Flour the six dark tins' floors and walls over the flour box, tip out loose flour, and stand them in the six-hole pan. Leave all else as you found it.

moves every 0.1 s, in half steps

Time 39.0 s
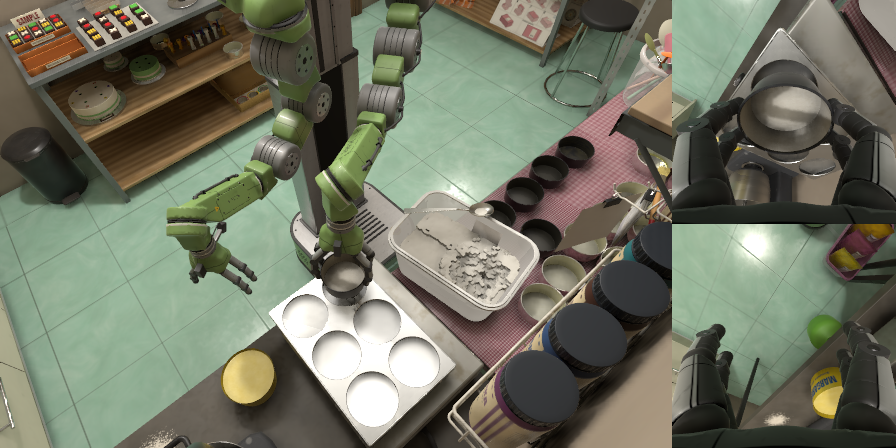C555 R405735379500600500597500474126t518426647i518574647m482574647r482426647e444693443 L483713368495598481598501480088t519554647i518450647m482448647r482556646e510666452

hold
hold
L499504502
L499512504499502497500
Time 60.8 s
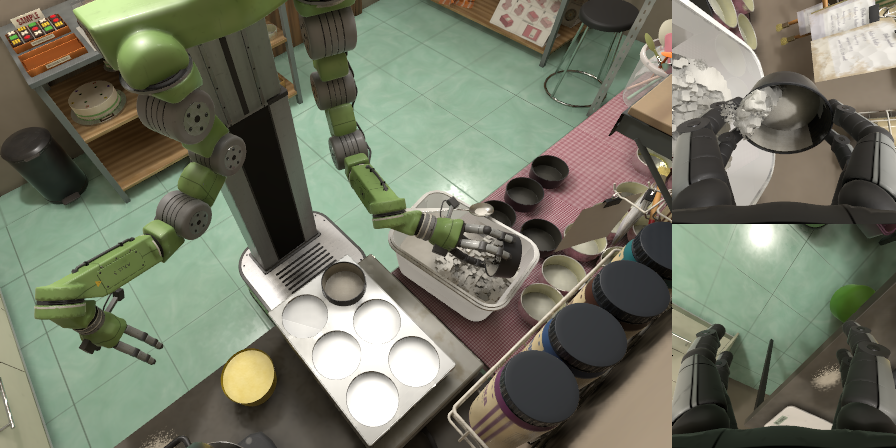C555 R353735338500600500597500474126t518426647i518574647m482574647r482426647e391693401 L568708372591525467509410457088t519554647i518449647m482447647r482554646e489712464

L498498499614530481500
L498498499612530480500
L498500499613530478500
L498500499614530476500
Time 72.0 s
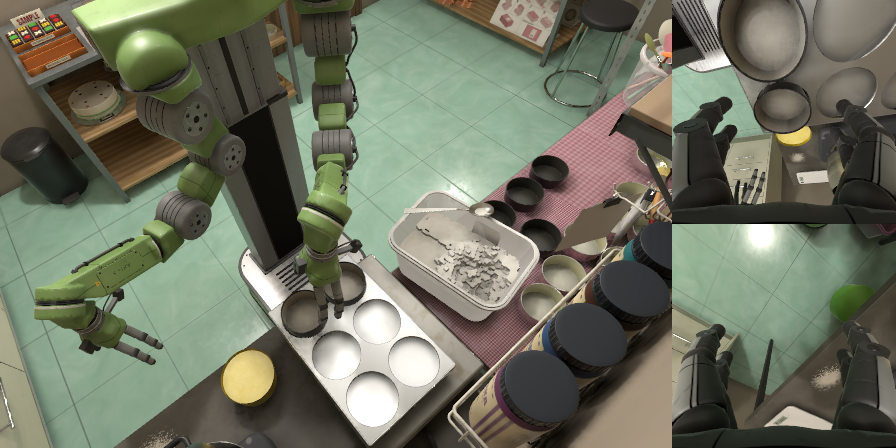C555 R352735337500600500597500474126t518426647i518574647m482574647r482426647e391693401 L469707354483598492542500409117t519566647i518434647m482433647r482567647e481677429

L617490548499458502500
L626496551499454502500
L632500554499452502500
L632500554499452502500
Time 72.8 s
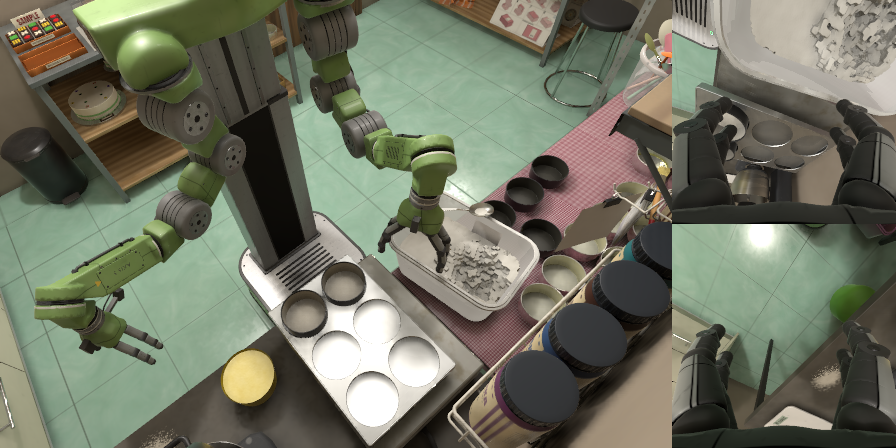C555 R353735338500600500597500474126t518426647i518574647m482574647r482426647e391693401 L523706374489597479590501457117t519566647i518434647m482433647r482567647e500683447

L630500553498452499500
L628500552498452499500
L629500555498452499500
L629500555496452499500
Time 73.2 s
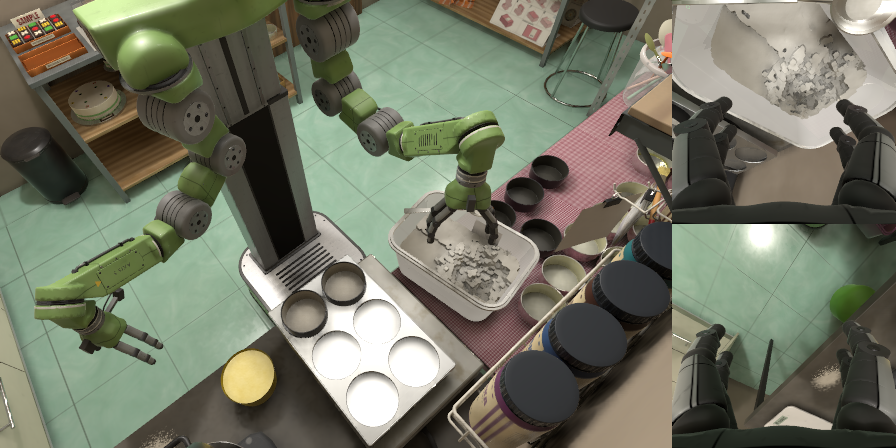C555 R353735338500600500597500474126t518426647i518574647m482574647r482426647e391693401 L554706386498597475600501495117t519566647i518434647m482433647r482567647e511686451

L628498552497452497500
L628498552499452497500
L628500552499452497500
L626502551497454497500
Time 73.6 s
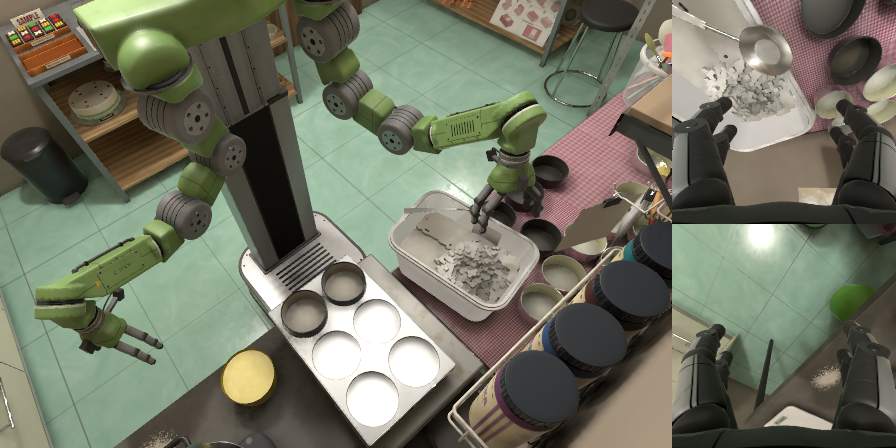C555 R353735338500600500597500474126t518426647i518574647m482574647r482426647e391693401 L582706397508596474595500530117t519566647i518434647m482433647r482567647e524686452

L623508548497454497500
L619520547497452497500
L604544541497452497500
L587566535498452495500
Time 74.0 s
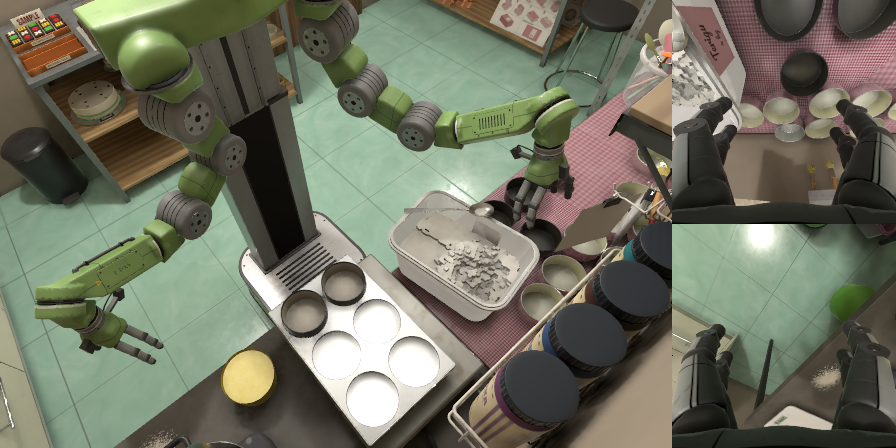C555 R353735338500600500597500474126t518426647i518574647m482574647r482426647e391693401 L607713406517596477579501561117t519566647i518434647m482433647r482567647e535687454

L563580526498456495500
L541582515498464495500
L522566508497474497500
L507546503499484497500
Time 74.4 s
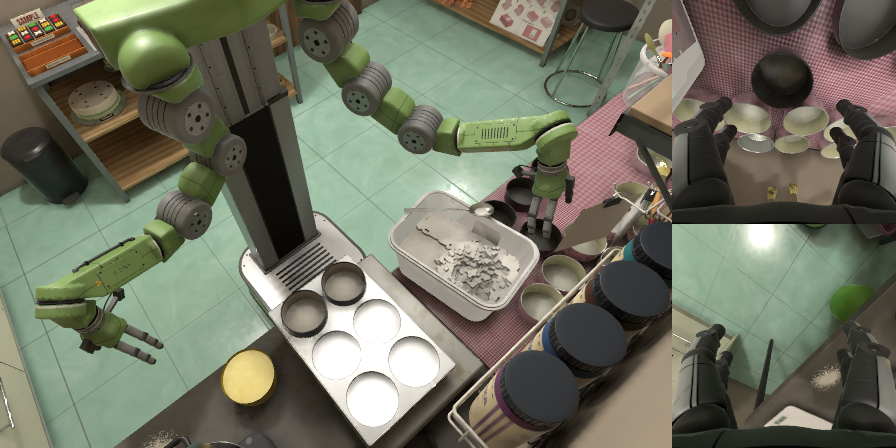C555 R353735338500600500597500474126t518426647i518574647m482574647r482426647e391693401 L615728409523595481562500578117t519566647i518434647m482433647r482567647e536691456

L500524500499492497500
hold
hold
hold
L499498502
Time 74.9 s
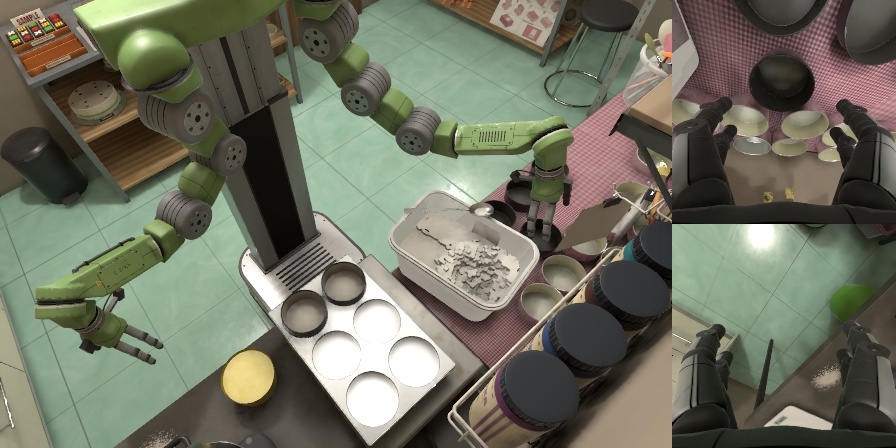C555 R353735338500600500597500474126t518426647i518574647m482574647r482426647e391693401 L615730409525595481561500579117t519566647i518434647m482433647r482567647e535692457

L499500502
L497508501
L496518499
L496532499
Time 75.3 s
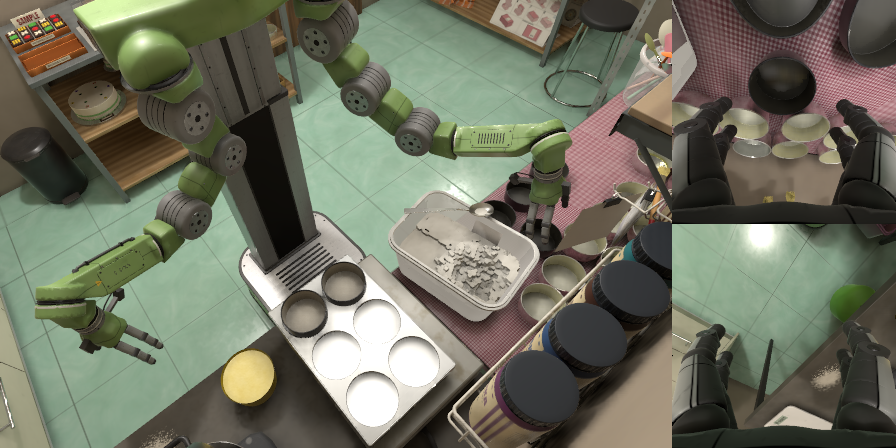C555 R353735338500600500597500474126t518426647i518574647m482574647r482426647e391693401 L615733409525595481561500579117t519566647i518434647m482433647r482567647e534693457

L494546498
L496554499500498500500
L498552499
L497544501500500500500
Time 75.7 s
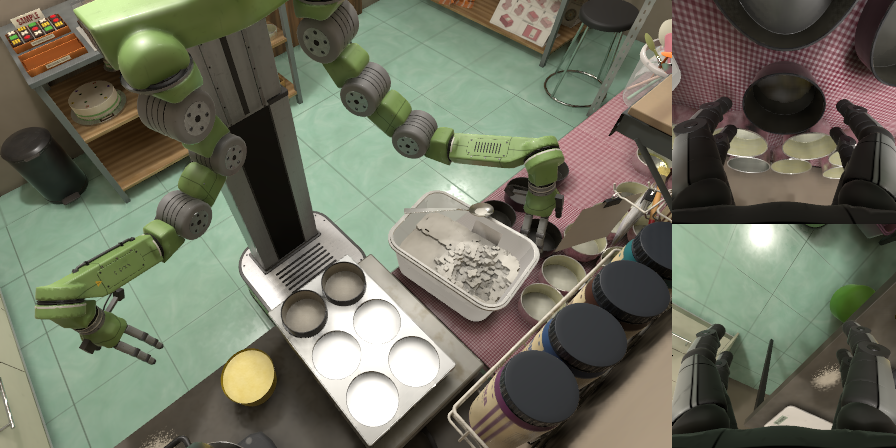C555 R353735338500600500597500474126t518426647i518574647m482574647r482426647e391693401 L614745408524595482560500580117t519566647i518434647m482433647r482567647e533696457

L497536501t500496500i500502500m500502500r500497500
L499522502t500490500i500507500m500508500r500491500
L499512502t500487500i500511500m500511500r500488500
L499504502i500511500m500511500r500488500
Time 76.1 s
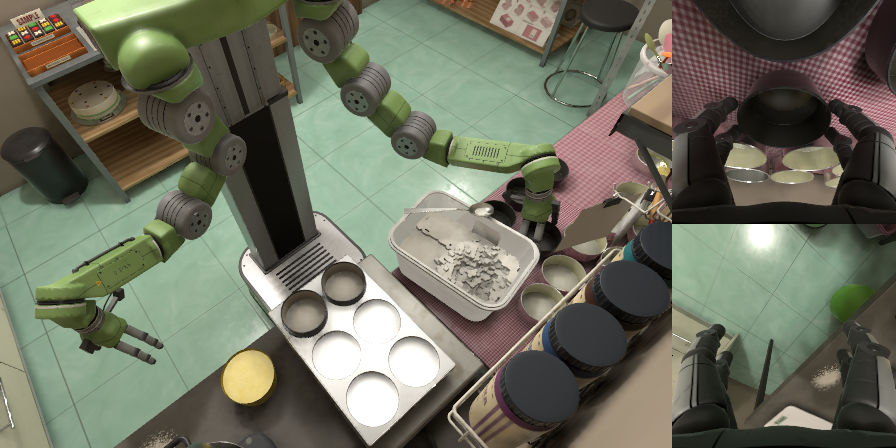C555 R353735338500600500597500474126t518426647i518574647m482574647r482426647e391693401 L614749408524595482560500580097t519555647i518442647m482442647r482558646e532697457

Li500511500m500511500r500489500
Lt500497500i500504500m500499500r500501500
Lt500505501i500503500m500505501r500494501
Lt500498501i500513500m500515501r500482501
Lt500490501i500523500m500526500r500472500
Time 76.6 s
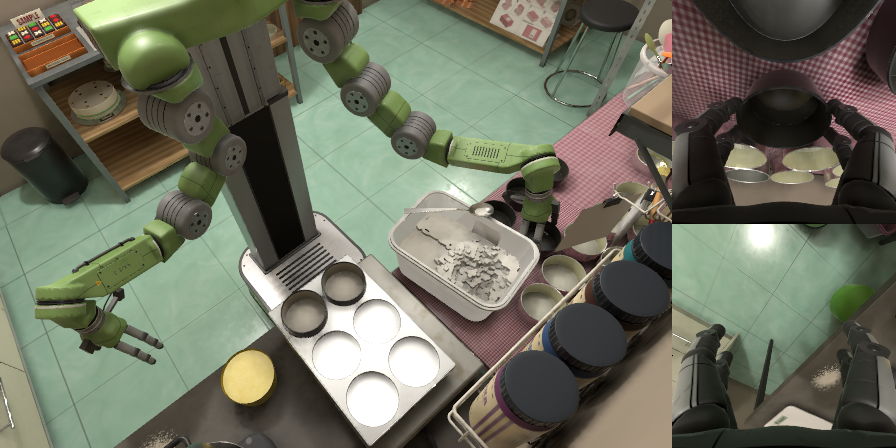C555 R353735338500600500597500474126t518426647i518574647m482574647r482426647e391693401 L614749408524595482560500580093t519556647i518447647m482444647r482557646e532697457

Lt500486500i500525499m500527499r500470499
hold
Lm500524500
L497500501t499489501
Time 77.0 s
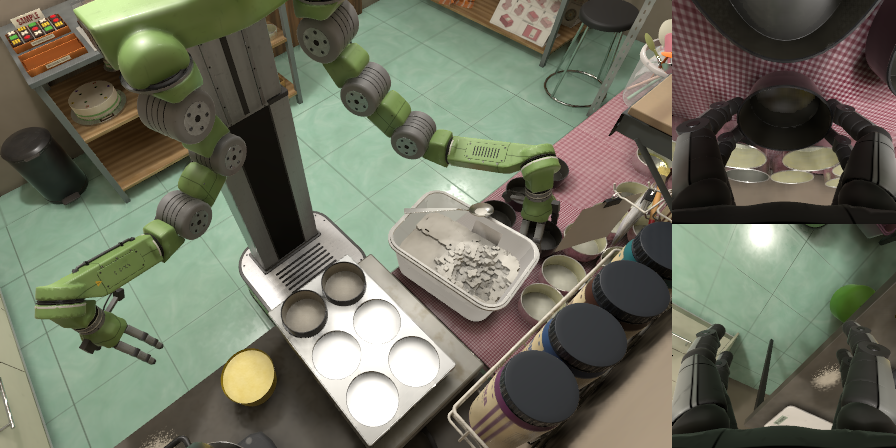C555 R353735338500600500597500474126t518426647i518574647m482574647r482426647e391693401 L614749408524595482560500580089t519554647i518449647m482446647r482556646e532697457

hold
hold
hold
L500488500
L500476500
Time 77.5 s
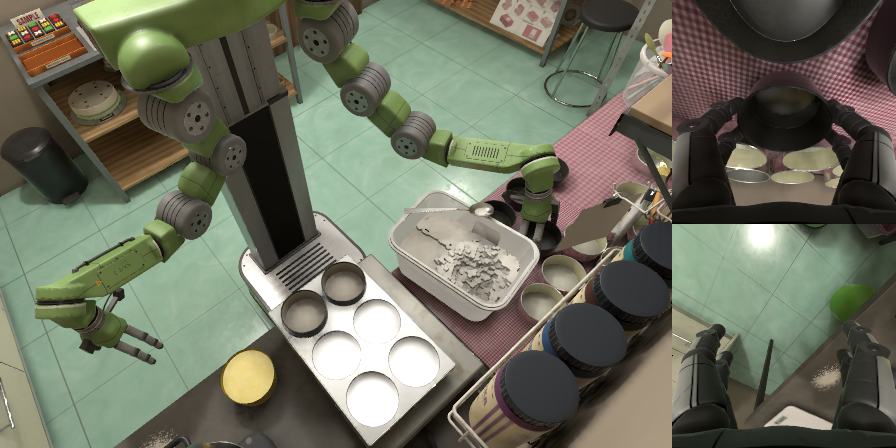C555 R353735338500600500597500474126t518426647i518574647m482574647r482426647e391693401 L614749408524595482560500580089t518554648i518449647m482446647r482556646e532697457

L499456502499502497500
L497440501499508497500
L496422500498522493500
L494416500496538488500
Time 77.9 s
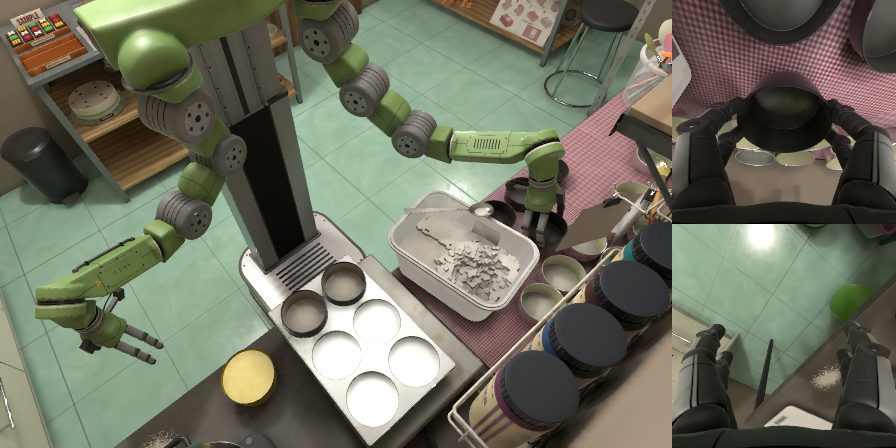C555 R353735338500600500597500474126t518426647i518574647m482574647r482426647e391693401 L614737408526594479566499575089t518554648i518449647m482446647r482556646e532696458

L490418498494556483500
L482422496495572479500
L476426489497582473500
L470428484499584468500
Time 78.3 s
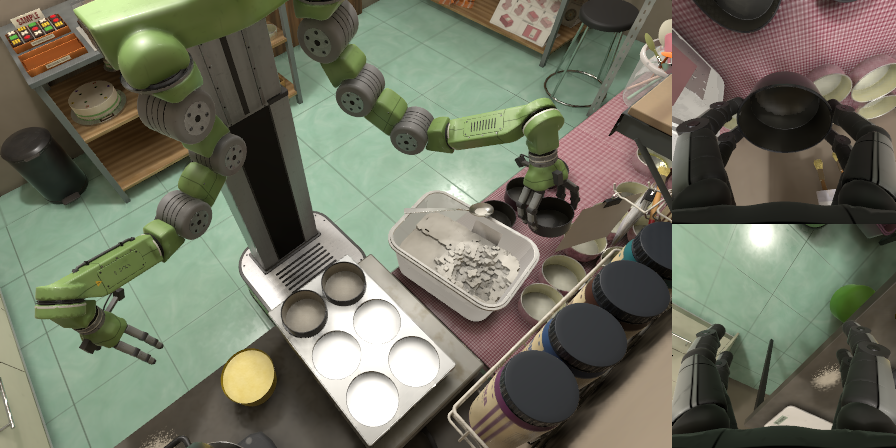C555 R353735338500600500597500474126t518426647i518574647m482574647r482426647e391693401 L610720406526589463593488534089t518554648i518449647m482446647r482556646e532695461

L463434480503586465500
L456442475505584463500
L449450470510582461500
L442458466514582458500
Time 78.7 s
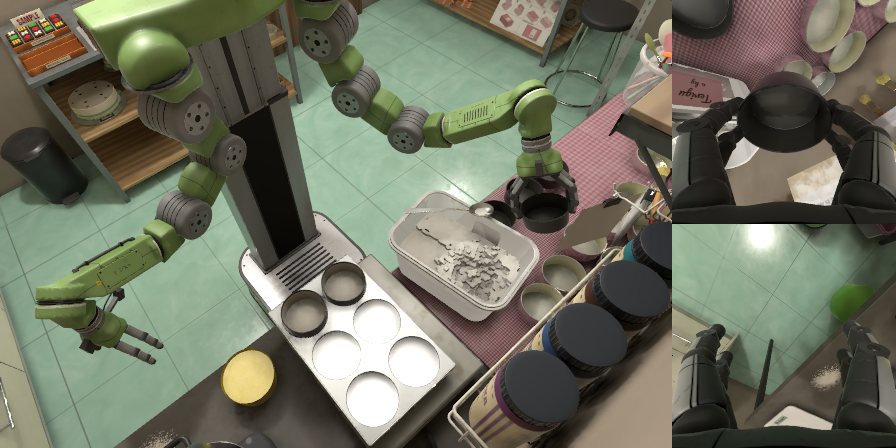C555 R353735338500600500597500474126t518426647i518574647m482574647r482426647e391693401 L601707400522584451589462474089t518554648i518449647m482446647r482556646e529695461

L439468462517580455500
L436476461521576455500
L432484460525574452500
L432492460527572450500
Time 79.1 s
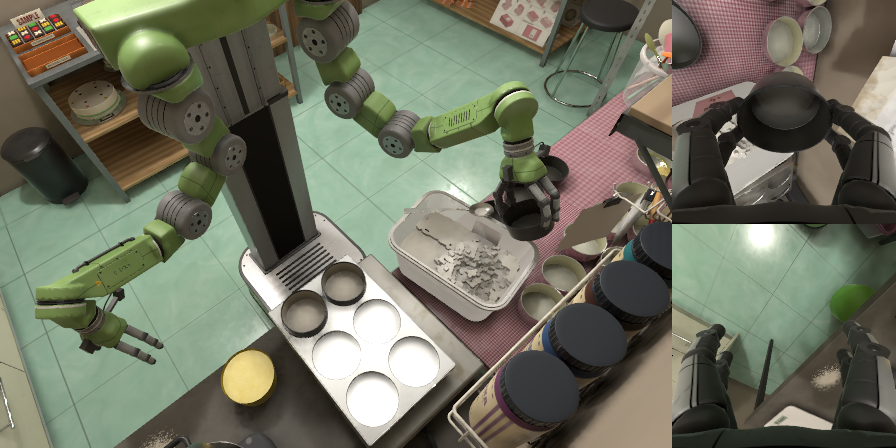C555 R353735338500600500597500474126t518426647i518574647m482574647r482426647e391693401 L587702391523584451543446427089t518554648i518449647m482446647r482556646e523695457

L430500459530568447500
L428504458533566446500
L430508459536562445500
L432510460536558443500
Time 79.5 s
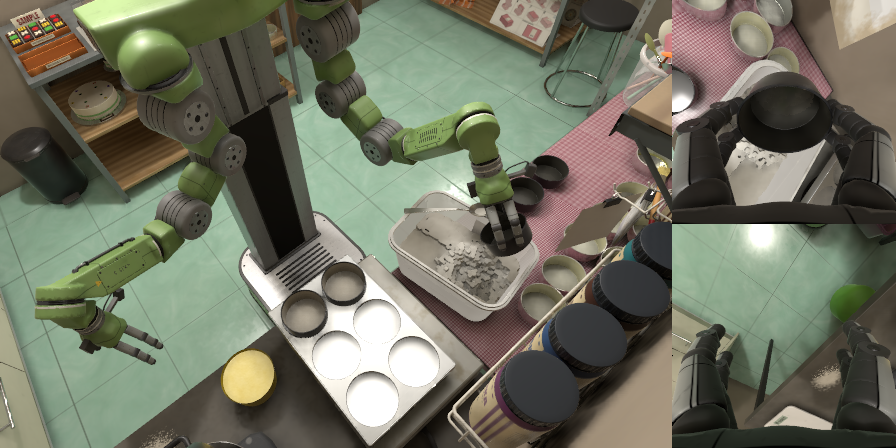C555 R353735338500600500597500474126t518426647i518574647m482574647r482426647e391693401 L575702384533584457489458410089t518554648i518449647m482446647r482556646e511698454

L437510462535550447500
L447508470530542454500
L463508480521528467500
L475506486514518480500
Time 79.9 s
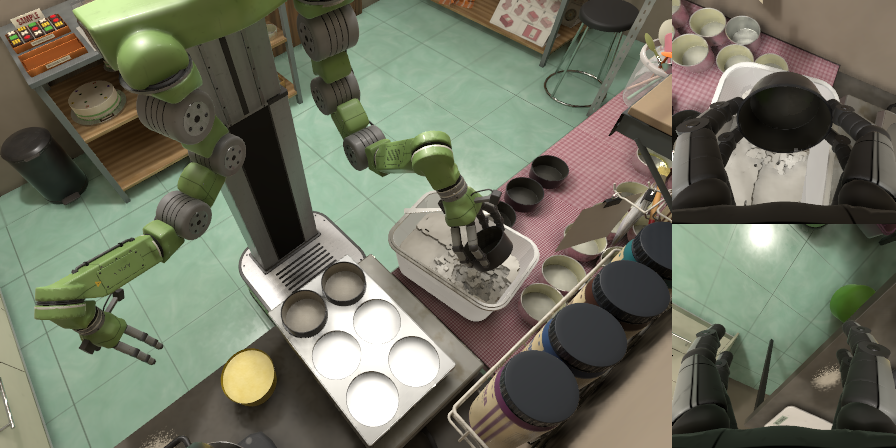C555 R352735338500600500597500474126t518426647i518574647m482574647r482426647e391693401 L562704375550578463447495416089t518554648i518449647m482446647r482556646e500701453

L489502496506508489500
hold
hold
L501498503500500500500
hold
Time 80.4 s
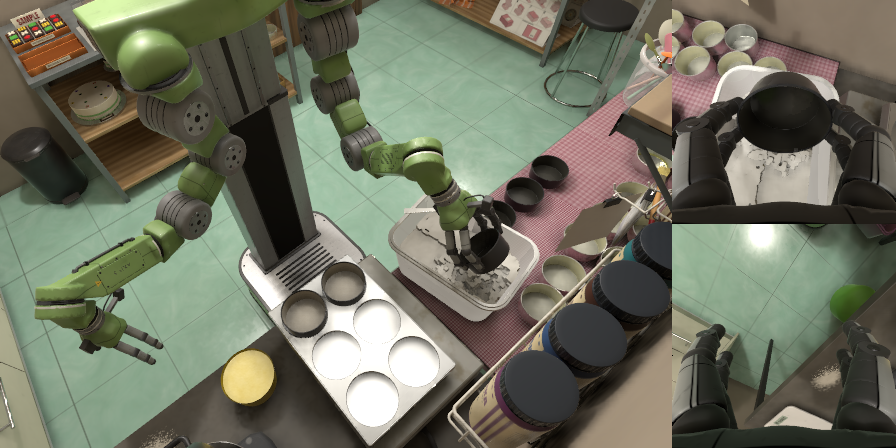C555 R353735338500600500597500474126t518426647i518574647m482574647r482426647e391693401 L560705375553577464443500418089t518554648i518449647m482446647r482556646e499702453

L504510500497500497500
L512528496493500491500
L521554489487500482500
L530576483482502474500
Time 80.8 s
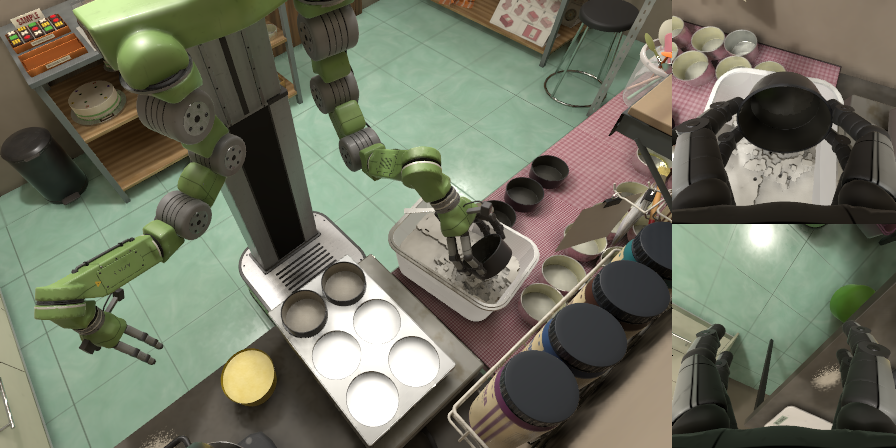C555 R353735338500600500597500474126t518426647i518574647m482574647r482426647e391693401 L563711373558571460443500418089t518554648i518449647m482446647r482556646e497706457

L530586481481502471500
L525582484484500475500
L514574490487500482500
L505564498
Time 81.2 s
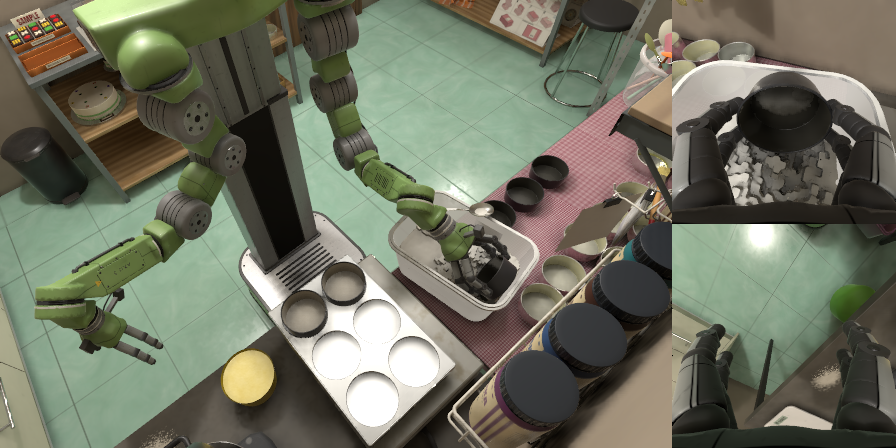C555 R353735338500600500597500474126t518426647i518574647m482574647r482426647e391693401 L569728369569556453443501418089t518554648i518449647m482446647r482555646e492713465

L495548507
L488532515
L482522521501502503500
L476518523t500483499i500528497m500529498r500467498
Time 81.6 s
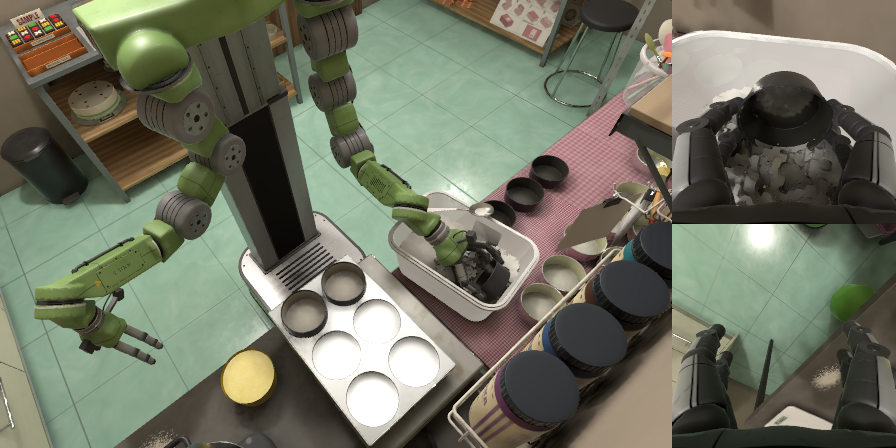C555 R352735338500600500597500474126t518426647i518574647m482574647r482426647e391693401 L567734371569554452443500418089t519554648i518449647m482446647r482555646e490715469

L475514527
L475510527
L475506527503498503500
L475502527
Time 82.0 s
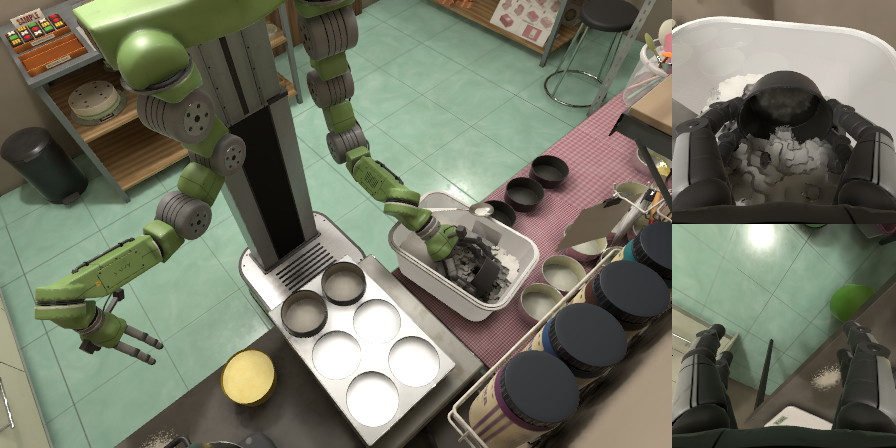C555 R353735338500600500597500474126t518426647i518574647m482574647r482426647e391693401 L562735375569554452443500418088t519553647i518449646m482447647r482555646e487716474

L479496522504500506500
L485488518508500512500
L493478512514500520500
L500470504521500529500
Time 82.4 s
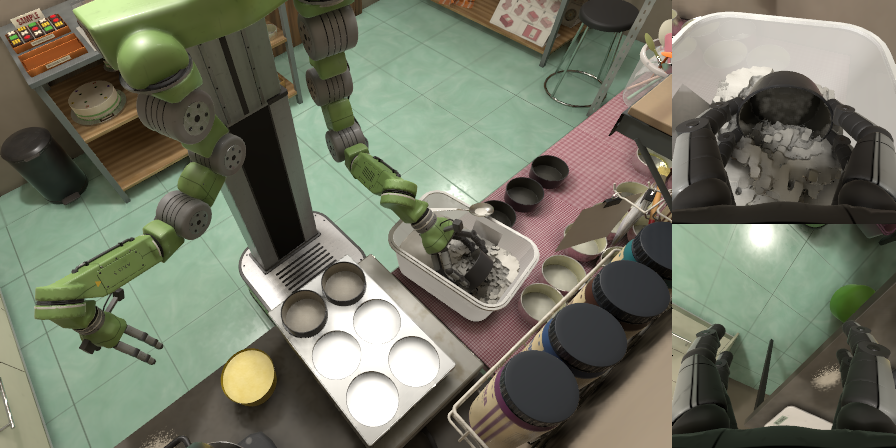C555 R353735338500600500597500474126t518426647i518574647m482574647r482426647e391693401 L559732378565562455443500418088t519553647i518449647m482447647r482555646e487715474

L508462496525500535500
L510456495526498538500
L508450495518492539500
L508444495502480541500
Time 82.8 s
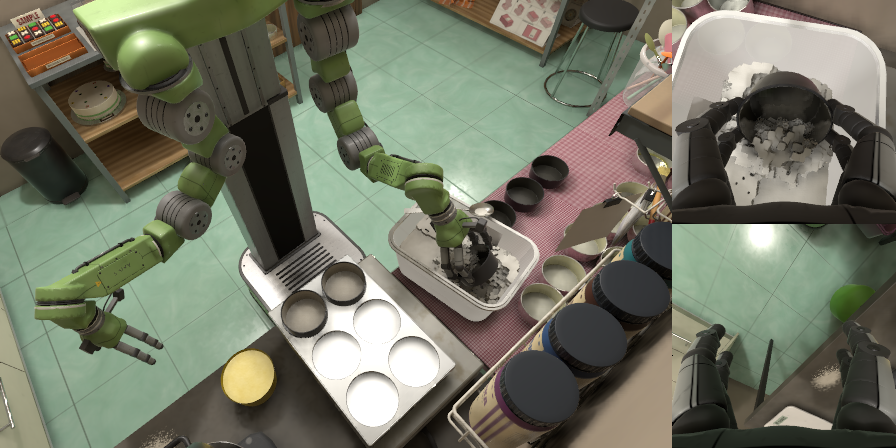C555 R353735337500600500597500474126t518426647i518574647m482574647r482426647e391693401 L560724377546583468444499417088t519553647i518449647m482447647r482555646e497706458

L510436495480462542500
L511428498459438540500
L509430499454432536500
L506444500460444528500
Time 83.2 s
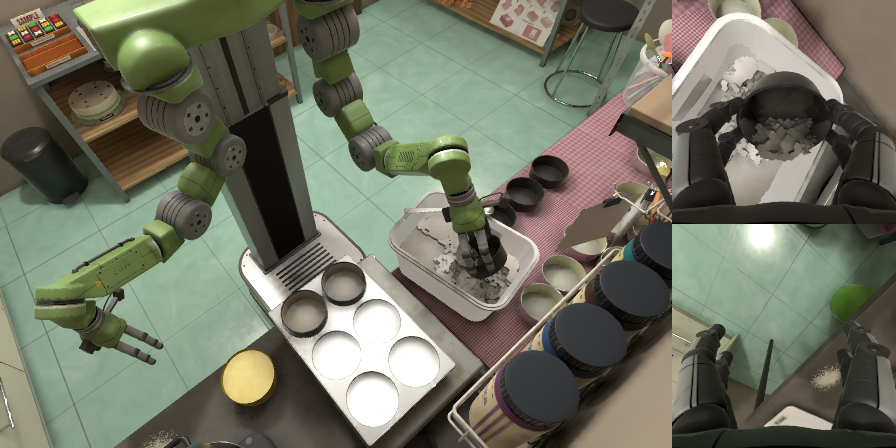C555 R353735338500600500597500474126t518426647i518574647m482574647r482426647e391693401 L562710376534586462484466407088t519553647i518449647m482447647r482555646e505700452

L504466500474464518500
L502484501488484508500
hold
hold
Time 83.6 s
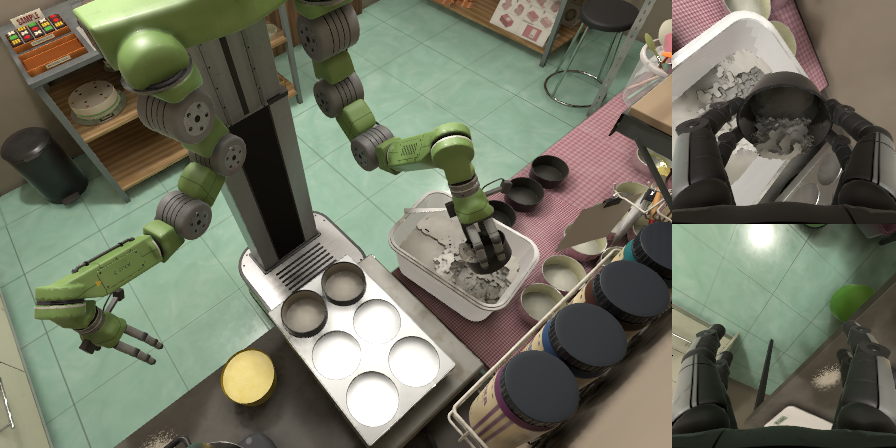C555 R353735338500600500597500474126t518426647i518574647m482574647r482426647e391693401 L562706375534584458502455411088t519553647i518449647m482447647r482555646e506700452

hold
hold
hold
L501500503
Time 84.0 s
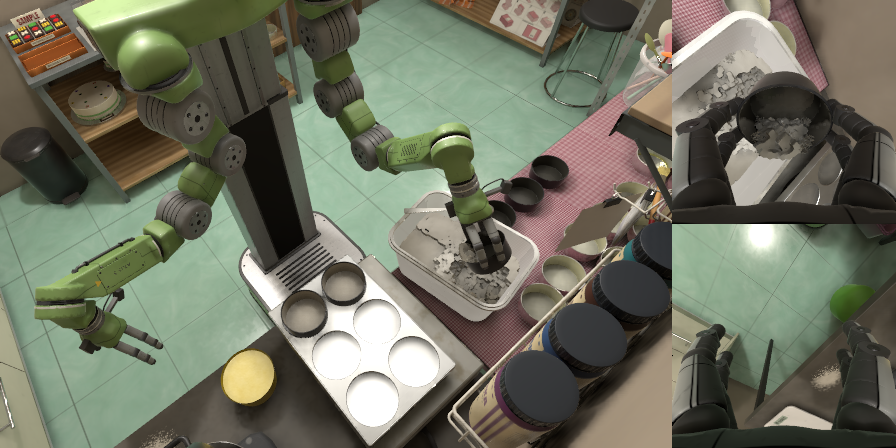C555 R353735338500600500597500474126t518426647i518574647m482574647r482426647e391693401 L562706375534584458502455411088t519553647i518449647m482447647r482555646e506700452

hold
hold
hold
hold
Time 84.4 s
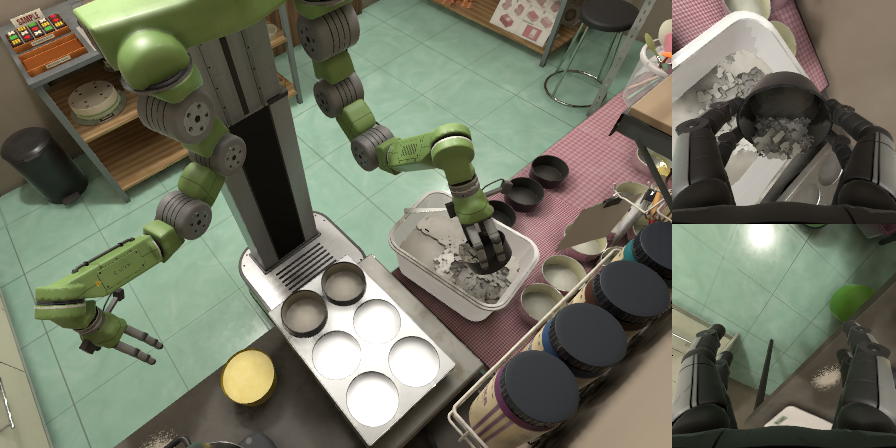C555 R353735338500600500597500474126t518426647i518574647m482574647r482426647e391693401 L562706375534584458502455411088t519553647i518449647m482447647r482555646e506700452

hold
hold
hold
L504500506487480501500
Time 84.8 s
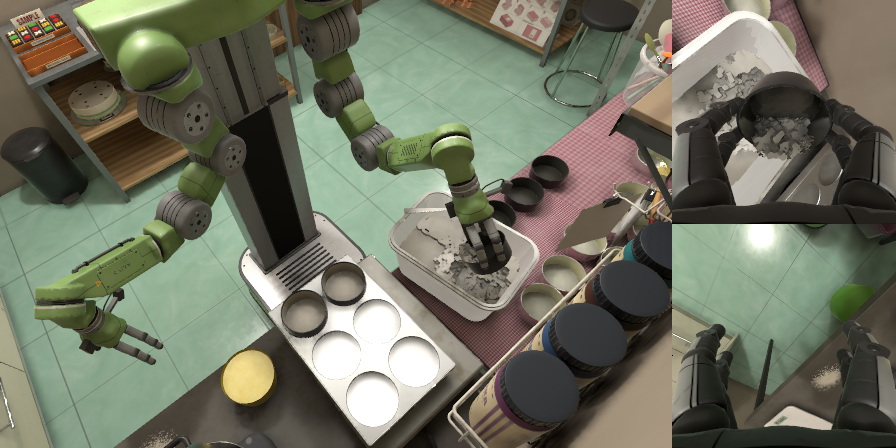C555 R353735338500600500597500474126t518426647i518574647m482574647r482426647e391693401 L562706375534584458502455411088t519553647i518449647m482447647r482555646e506700452

L507500509470456501500
L511502511450432503500
L515502510437416502500
L516504508427412501500
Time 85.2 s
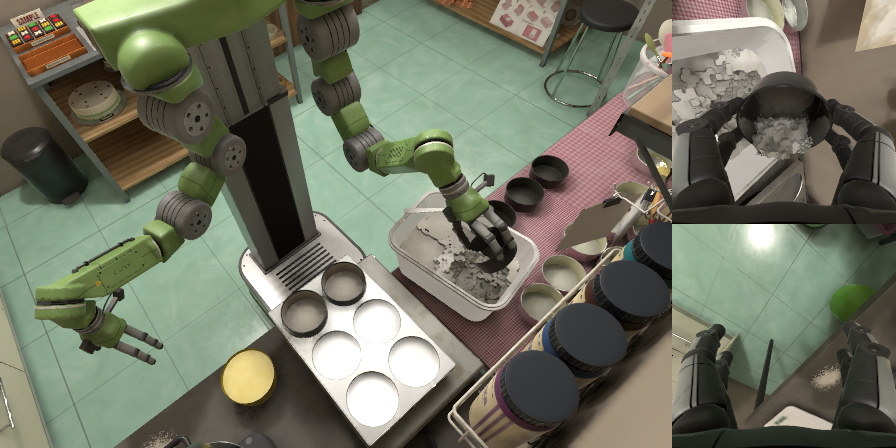C555 R353735338500600500597500474126t518426647i518574647m482574647r482426647e391693401 L565706376553570453538430440088t519553647i518449647m482447647r482555646e499708459

L516504508425414500500
L513502505427420513500
L510498502430430534500
L507496498438436558500
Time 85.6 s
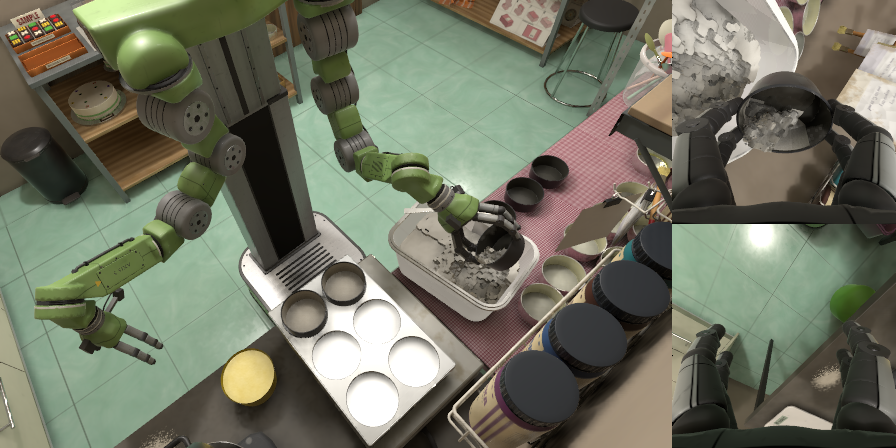C555 R352735338500600500597500474126t518426647i518574647m482574647r482426647e391693401 L569706377573554459563423512088t519553647i518449647m482447647r482555646e494713462

L506494496445440578500
L505490493453436585500
L503490493461430581500
L499488491462418563500
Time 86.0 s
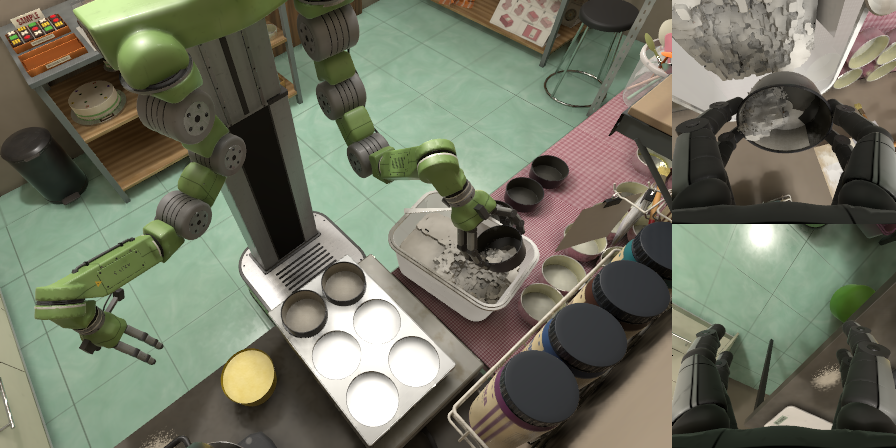C555 R353735338500600500597500474126t518426647i518574647m482574647r482426647e391693401 L569706376553578466573479566088t519553647i518449647m482447647r482555646e504704449

L496486494460406545500
L493486495456400531500
L493484495452404520500
L493488497443424493500
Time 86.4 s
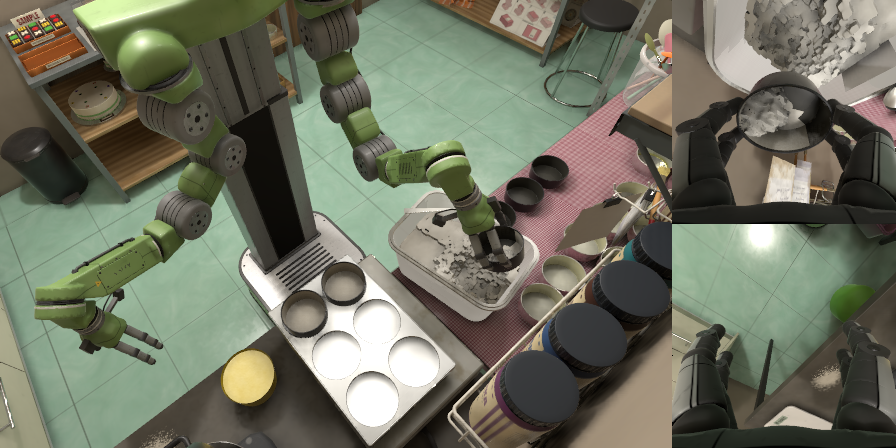C555 R353735338500600500597500474126t518426647i518574647m482574647r482426647e391693401 L568704374552582477512520597088t519553647i518449647m482447647r482555646e506700442

L493488502432446464500
L492488505427466443500
L492486504432478430500
L492482499466496419500
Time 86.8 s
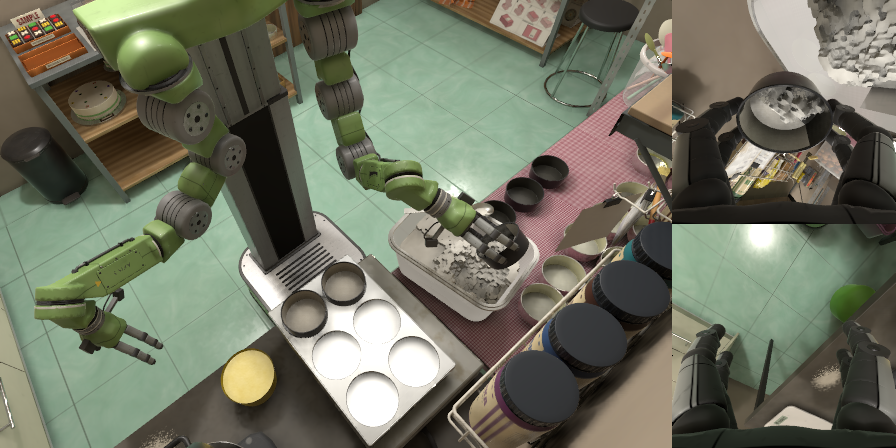C555 R352735338500600500597500474126t518426647i518574647m482574647r482426647e391693401 L568700374583543465500564577088t519553647i518449647m482447647r482555646e493713457

L491478495510508410500
L493470491547506409500
L495464490570500411500
L500474496587494426500
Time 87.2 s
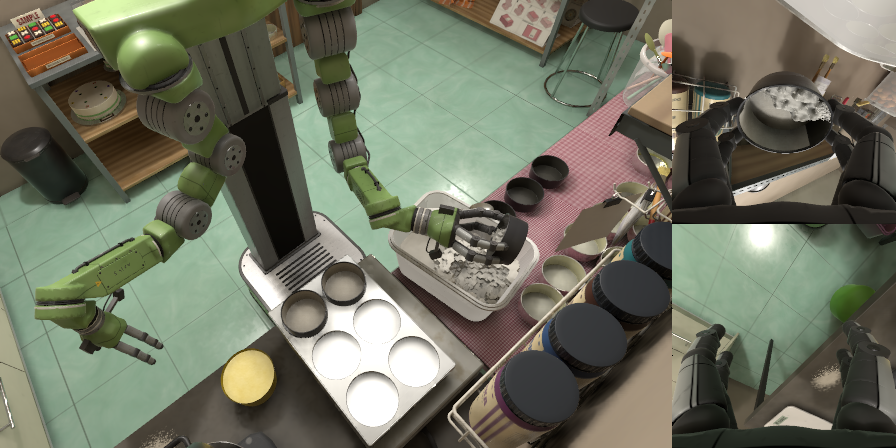C555 R353735338500600500597500474126t518426647i518574647m482574647r482426647e391693401 L567694372593498464534538586088t519553647i518449647m482447647r482555646e488717465

L502498501601490446500
L503520503608490462500
L504538506612490474500
L506548507615490483500
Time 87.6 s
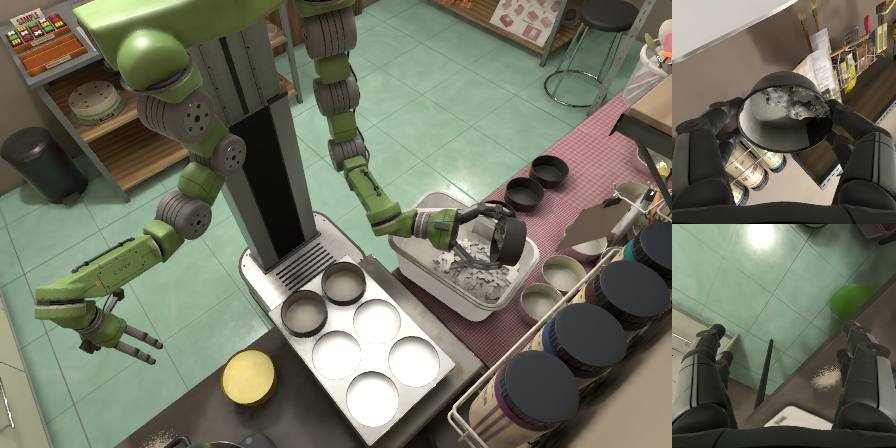C555 R353735338500600500597500474126t518426647i518574647m482574647r482426647e391693401 L567695372592490463529456585088t519553647i518449647m482447647r482555646e488717467

L505552504616494488500
L504542501616504488500
L501532503616514486500
L501518503614520485500
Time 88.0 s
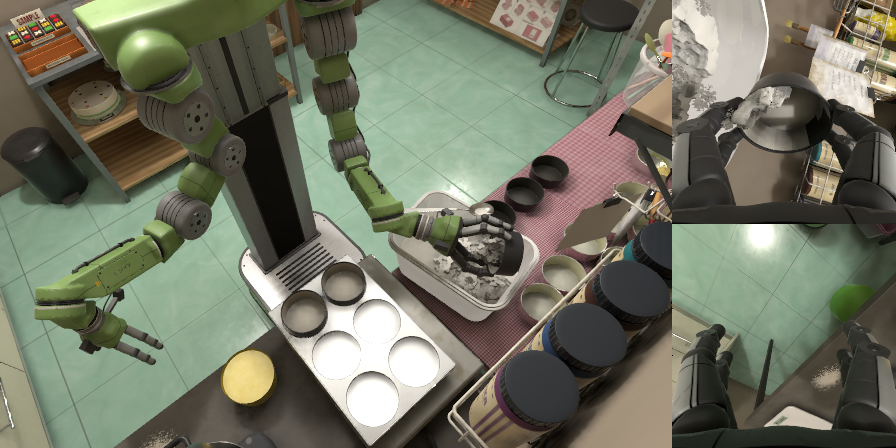C555 R353735337500600500597500474126t518426647i518574647m482574647r482426647e391693401 L568706372592514464519402511088t519553647i518449647m482447647r482555646e488716466

L499506502615526483500e507494486
L498500499615528483500
L498500499614530481500
L498500499615530479500
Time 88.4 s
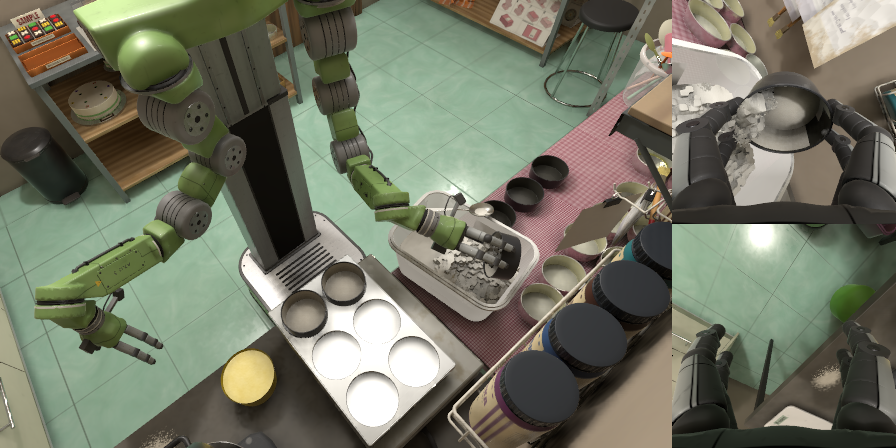C555 R353735338500600500597500474126t518426647i518574647m482574647r482426647e391693401 L568708371588532466500427432088t519553647i518449647m482447647r482555646e490714462

L498500499615530477500
L499498497614530476500
L499500497612532476500
L497498497610532473500
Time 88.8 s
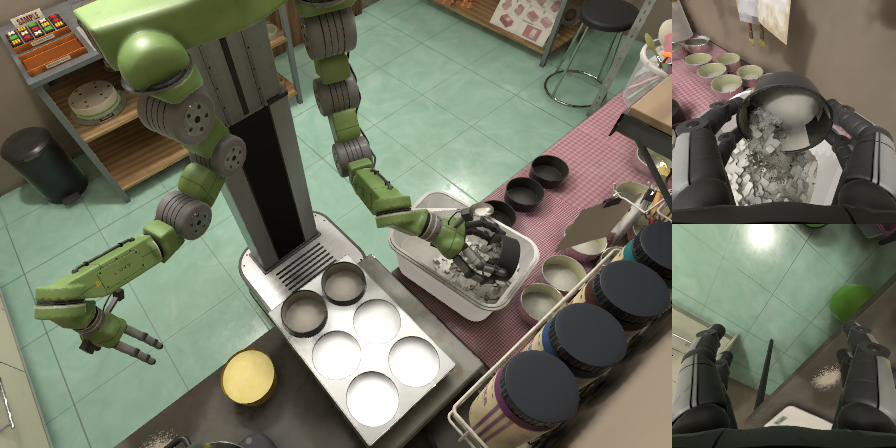C555 R353735338500600500597500474126t518426647i518574647m482574647r482426647e391693401 L568709371588541478474503404088t519553647i518449647m482447647r482555646e491710454

L496496499611530471500
L496490500610530469500
L496486499608530468500
L497490501609530466500
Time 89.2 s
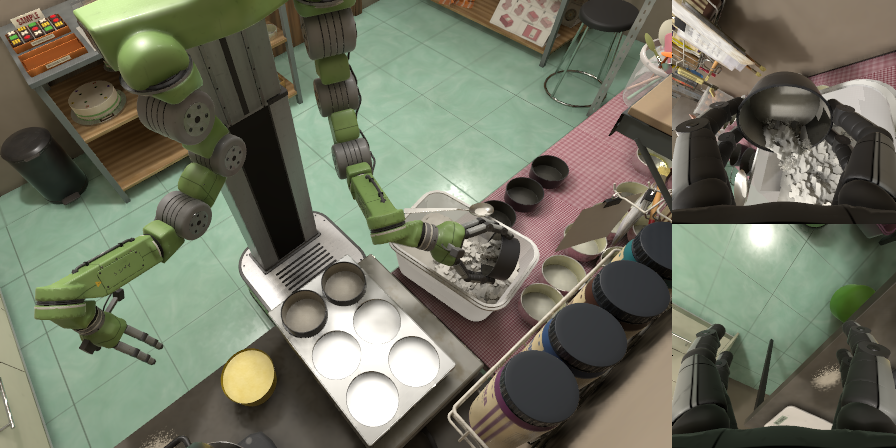C555 R353735337500600500597500474126t518426647i518574647m482574647r482426647e391693401 L567707370594533489466577446088t519553647i518449647m482447647r482555646e491707450

L497494501608530463500
L499492502607528459500
L499486504608526457500
L498468506606524452500
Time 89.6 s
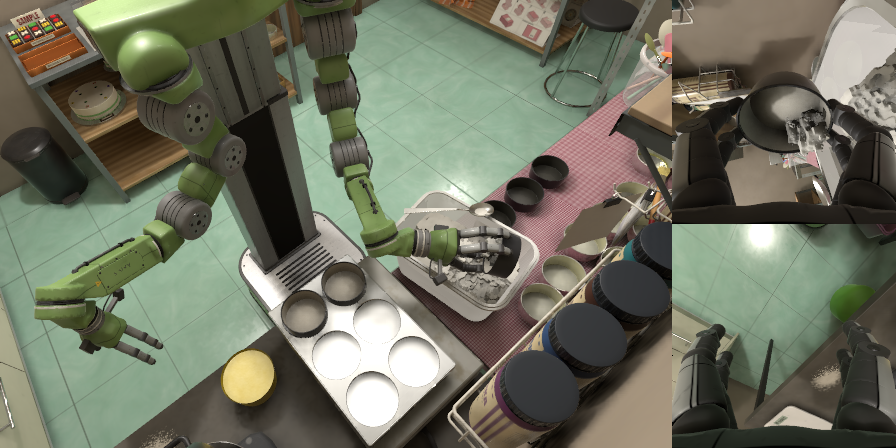C555 R353735338500600500597500474126t518426647i518574647m482574647r482426647e391693401 L567705370598516489486598515088t519553647i518449647m482447647r482555646e489707453

L499450508598522449500
L501458509566514465500
L502476511527506491500
L506502513476492525500e503486493
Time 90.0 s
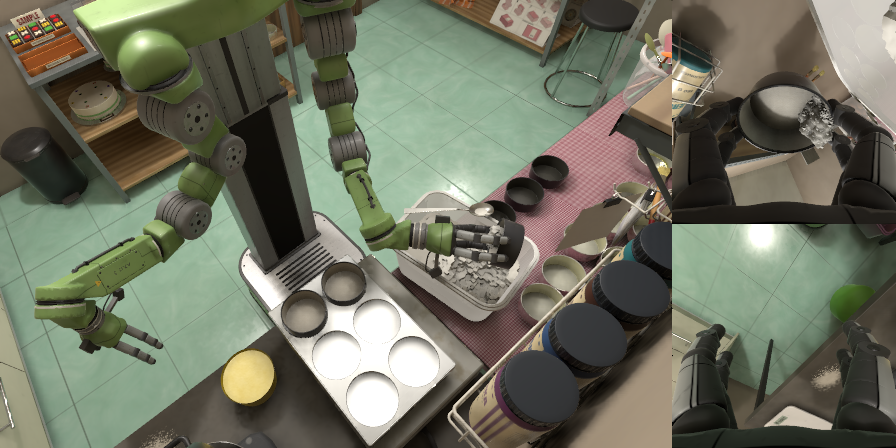C555 R353735338500600500597500474126t518426647i518574647m482574647r482426647e391693401 L567697371598497479516572567088t519553647i518449647m482447647r482555646e488708459

L507524515432480551500e508480473
L506526513406472557500e510482467
L506518513400468550500e512488474
L506508513395466542500
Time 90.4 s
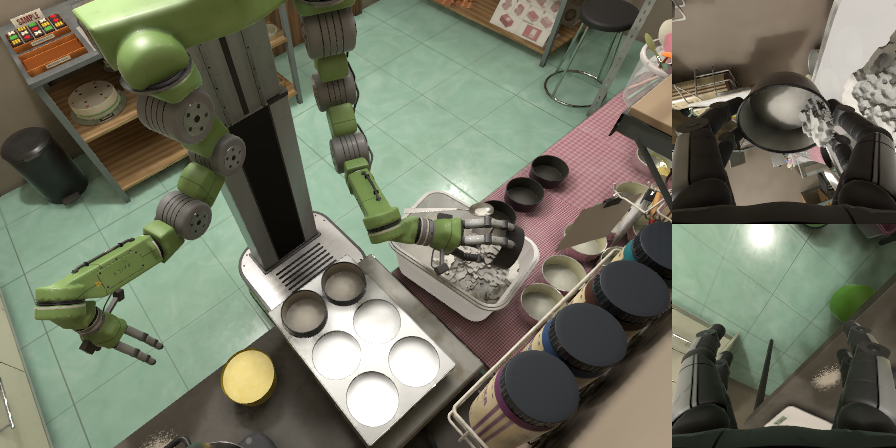C555 R353735337500600500597500474126t518426647i518574647m482574647r482426647e391693401 L568701374597522488481595523088t519553647i518449647m482447647r482555646e490705453

L503502514392466537500
L503498514391466534500
L505492515392466532500
L505478515393468528500
